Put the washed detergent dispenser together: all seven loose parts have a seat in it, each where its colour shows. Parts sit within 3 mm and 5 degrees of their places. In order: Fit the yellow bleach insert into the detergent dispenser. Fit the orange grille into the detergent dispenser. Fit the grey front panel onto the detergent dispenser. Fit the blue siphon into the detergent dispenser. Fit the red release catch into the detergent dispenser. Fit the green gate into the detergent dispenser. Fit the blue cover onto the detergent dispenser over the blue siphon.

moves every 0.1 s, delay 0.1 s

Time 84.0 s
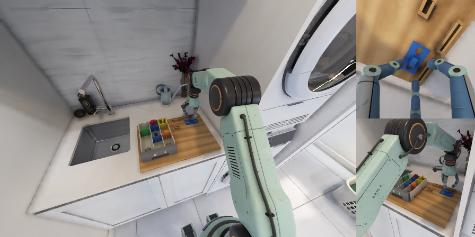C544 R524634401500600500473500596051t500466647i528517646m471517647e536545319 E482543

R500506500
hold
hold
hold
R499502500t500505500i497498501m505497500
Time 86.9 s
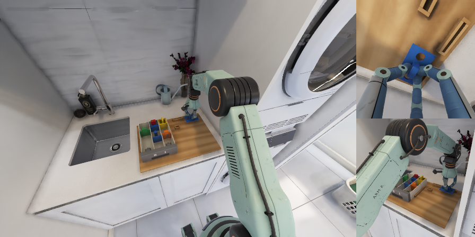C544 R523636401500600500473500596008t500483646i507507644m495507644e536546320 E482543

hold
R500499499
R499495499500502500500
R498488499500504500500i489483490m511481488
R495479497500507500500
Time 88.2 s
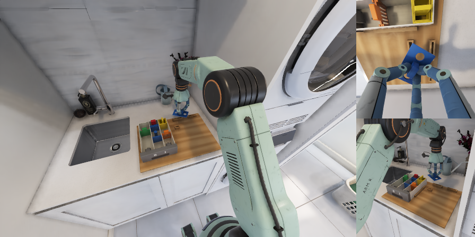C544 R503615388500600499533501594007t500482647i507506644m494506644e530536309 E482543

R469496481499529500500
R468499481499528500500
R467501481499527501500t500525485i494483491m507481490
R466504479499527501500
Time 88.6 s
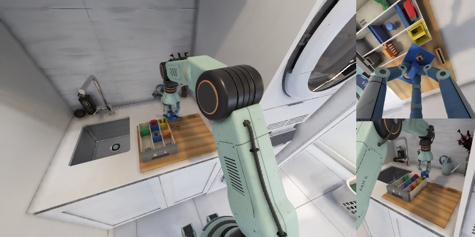C544 R489614380500600498570502572008t500482647i507506644m494506644e525534305 E482543

R465508478499526501500
R465514479499522501500
R468519481499518500500
R476523485499514500500
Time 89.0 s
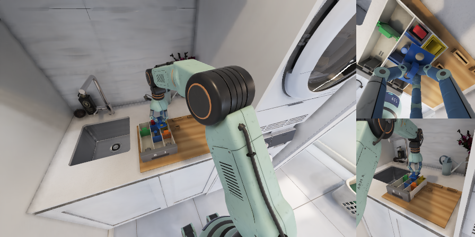C544 R474619371498600497590503543008t500482646i507506644m494506644e520533302 E482543

R485523490500511501500
R493518496500507501500
R498512499500503501500
R500506500500501500500
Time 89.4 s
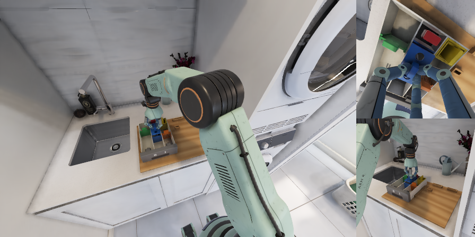C544 R468627367497600497596504529008t500482646i507506644m494506644e516535302 E482543

R500501500t500526485i495483492
hold
hold
hold
R500500500501499498500
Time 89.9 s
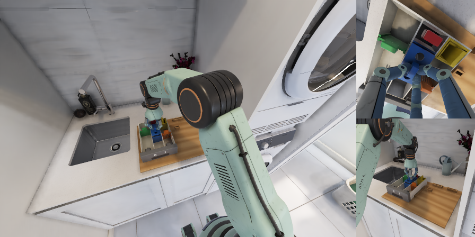C544 R468628367497600497596503529008t500482646i507506644m494506644e515536302 E482543

R500501500502498496500
R500502499
R500504499500499499500t500527484m507481491
R500504500
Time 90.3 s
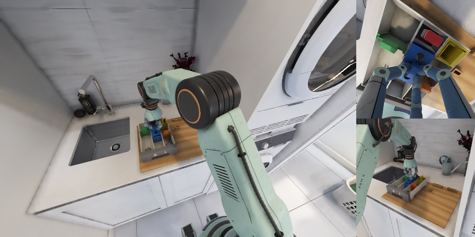C544 R468629367501600499595499531008t500482646i507506644m494506644e514536302 E482543

R500504501
R500504500
R501505500
R501506500
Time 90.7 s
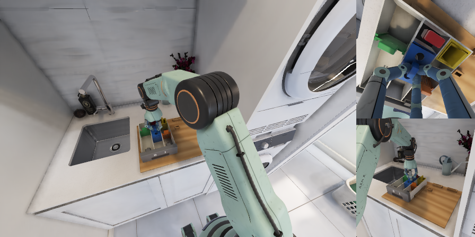C544 R468630367501600499595499531008t500482646i507506644m494506645e514537302 E482543

R500507500
R500508500
R500500501500500500500
R500500500
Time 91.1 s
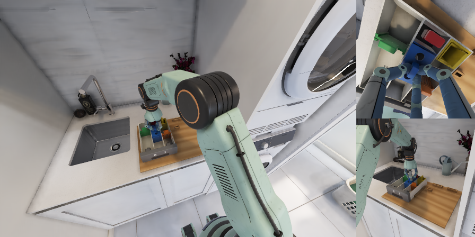C544 R468630367500600499595500531008t500482646i507506644m494506645e514537303 E482543

R500501500
hold
hold
hold
R500499500
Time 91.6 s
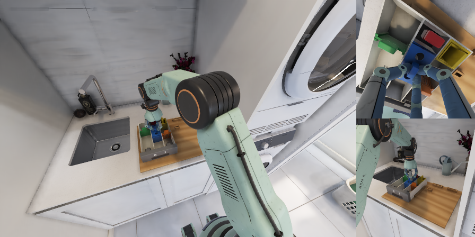C544 R468630367500600499595500531008t500482646i507506644m494506645e514536302 E482543

R500497500
R500497500
R500498500
R500498500
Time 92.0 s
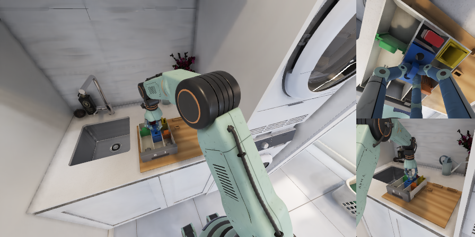C544 R468629367500600499595500531008t500482646i507506644m494506645e514536302 E482543

R500498500
hold
R500499500
R500499500500500499500
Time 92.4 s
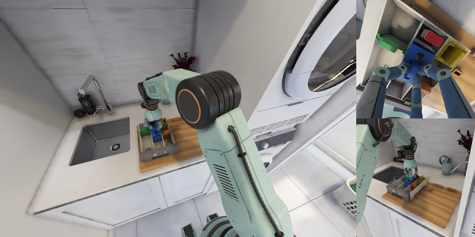C544 R468629367500600499595500531008t500482646i507506644m494506645e514536302 E482543

hold
R500500500500500500500
hold
hold
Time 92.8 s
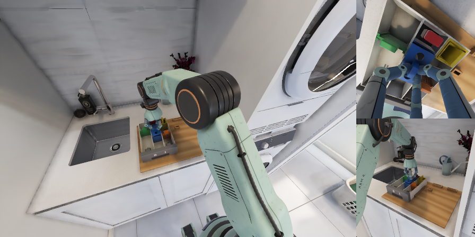C544 R468629367501600499595499531008t500482646i507506644m494506645e514536302 E482543

R500501500500500498500
R500501500499499496500
R500503500499499496500
R500505500
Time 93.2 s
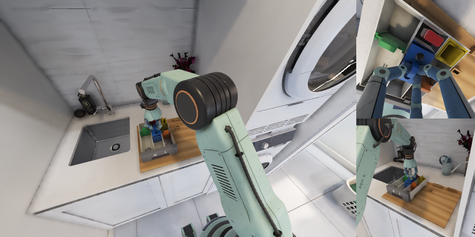C544 R468629367505600498595496532008t500482646i507506644m494506645e513537303 E482543

R500505500
R500505499
R500506499
R500507500
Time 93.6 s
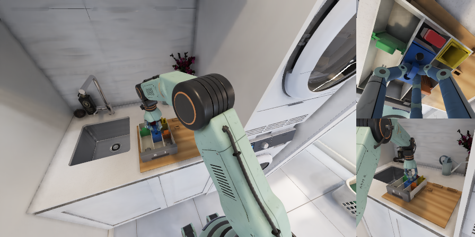C544 R468631367505600498595496532008t500482646i507506644m494506645e512538303 E482543

R500507500
R501508500
hold
R500501501500500500500
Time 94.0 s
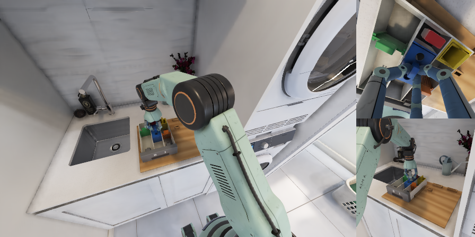C544 R468631367504600498595496532008t500483645i507506644m494506645e512538304 E482543

Rt500522489i481487484m520486483
R500501500
hold
Ri483487486m518486484
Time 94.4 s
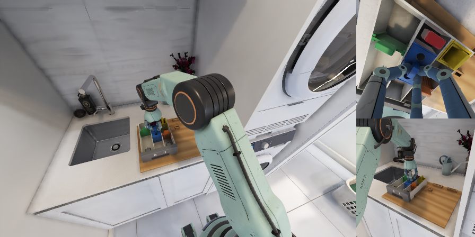C544 R468631367504600498595497532007t500482646i506507643m495506644e513538303 E482543

hold
R501499500500500499500
R501497500
R500494500500500500500
R500494500500500501500
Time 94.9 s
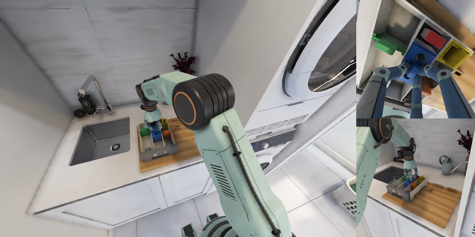C544 R468631367505600498595496532007t500482646i506507643m495506644e513538303 E482543

R500496500i484486487m518485485
R500498500
R500498500500500499500
hold
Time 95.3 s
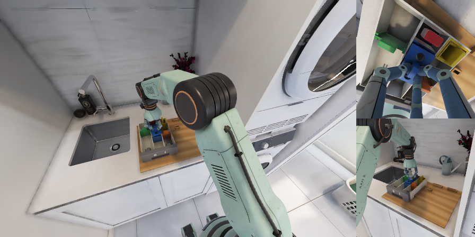C544 R468629367504600498595497532007t500483646i506507643m495507644e513537303 E482543

hold
R501500500
Rt500523488m517484485
hold
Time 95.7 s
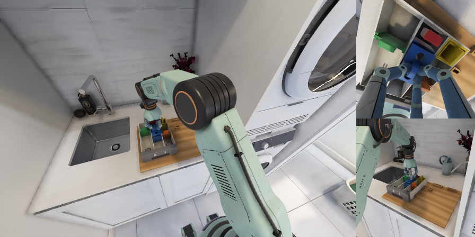C544 R468629367505600498595496532007t500483646i506507644m495507644e513537303 E482543

hold
R500500500500500501500
R500500500500502504500
R500501501499503506500
R500502501
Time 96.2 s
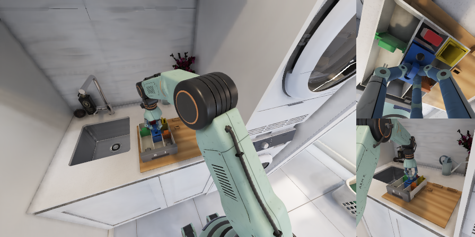C544 R468629367502600498595498530007t500483646i506507644m495507644e514537302 E482543

R500503500t500523487i485485487m516484485
R500503499
R500503500
R500503500
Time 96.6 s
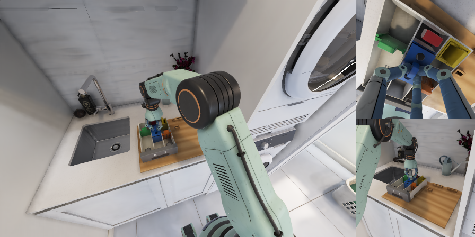C544 R468630367499600497596502529007t500483646i506507643m495507644e515536303 E482543

R500505500
R500505500
R500506500i482487486m518486485
R500506500
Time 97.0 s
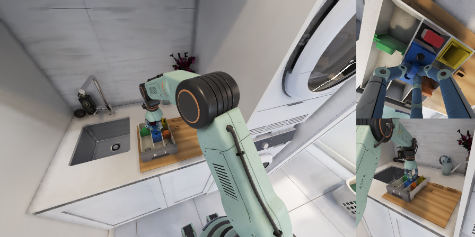C544 R468631367499600498596502529007t500482646i506507643m495507644e514537303 E482543

hold
R501505500m518485485
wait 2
R500504500
R499503500
R499502500
R498502499500500501500
hold
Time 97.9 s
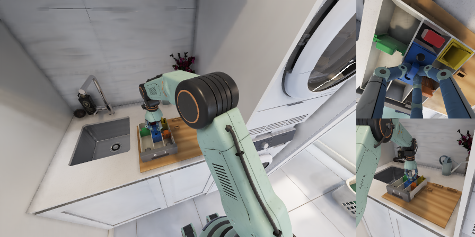C544 R468631367499600498596501529007t500482646i506507643m496507644e514537303 E482543

R499501500
R500502500
hold
R500502500
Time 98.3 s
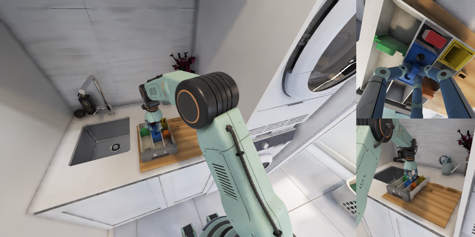C544 R467632367498600498596502529007t500483646i506507644m496507644e514537303 E482543

R500503500
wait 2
R500501500t500512495i491493494m510492493
R500500500500500500500t500501500i499500500m501500500
R500499500t500498500i502501500m498501500
R500498500t500496500i503502500m497502500
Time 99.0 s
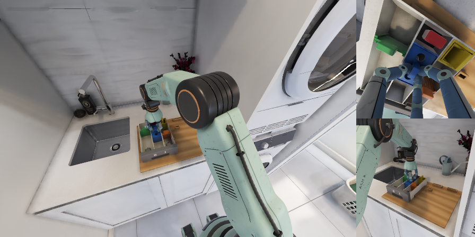C544 R467632367498600498596503529009t500483646i506508644m495508644e514537303 E482543

R500493500t500490499i511505500m487505500
R500486499501500500500t500475499i523510502m475511501
R501476498503500502500t500467500i533515502m466515502
R502468497507500505500t500463501i537519502m462519502
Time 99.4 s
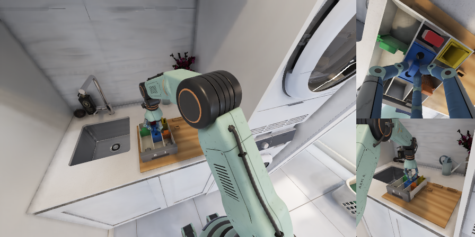C544 R467629367498600498596503529030t500472646i516513645m484513645e515535302 E482543

R504465494513500509500t500463501i538520501m462520501
R506466491519500513500t500470500i533518500m467518500
R508470489522500515500i522512499
R509476488522500515500
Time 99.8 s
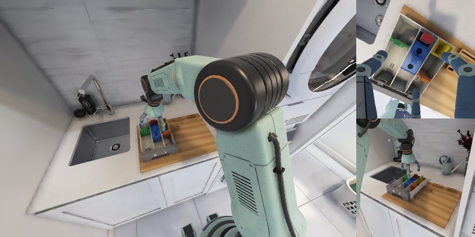C544 R469614365485597517595509530127t500425648i560535648m440535648e525523288 E482543

R509482488518500512500
R508486489514500509500
R506490491508500505500
R504494493503500502500
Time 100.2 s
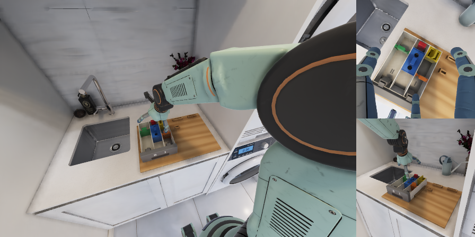C544 R472606360468584543592518534142t500418647i571541647m429541647e537513272 E482543

R502498497501500501500
hold
hold
hold
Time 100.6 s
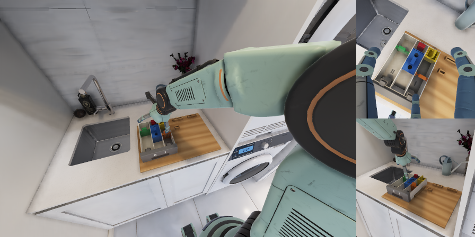C544 R473604359466582546592519535142t500418647i571541647m429541647e539512268 E482543

R500500500
hold
hold
hold
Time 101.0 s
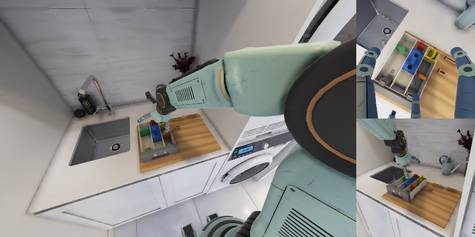C544 R473604359466582545592519535142t500418647i571541647m429541647e539512268 E482543

hold
hold
hold
hold
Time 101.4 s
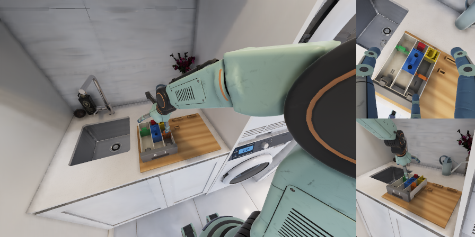C544 R473604359466582545592519535142t500418647i571541647m429541647e539512268 E482543

done
